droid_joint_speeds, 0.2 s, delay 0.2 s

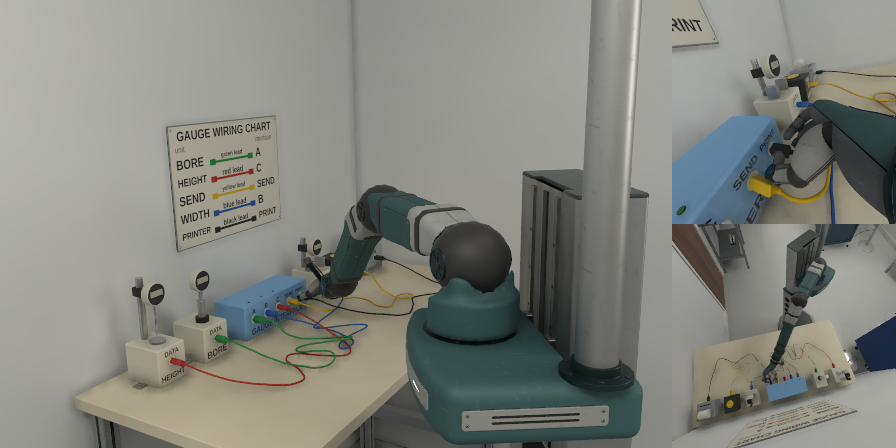R joints 73 81 54 -21 67, 338 -782 53, 72 -44 -54, -51 -86 3, 14, tips 19 26 106, 17 66 108, 6 44 77. Torso joints 699. Base. Camera 268 923 626, -1 -98 -22, -100 2 -3

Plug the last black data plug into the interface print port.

[0.10, -0.49, 0.76, -0.27, 0.02, 0.79, -0.005, -0.025, 0.001, -0.005, 0.036, 0.000, 0.000, 0.000, 0.000, 0.000, 0.000, 0.000, 0.00]
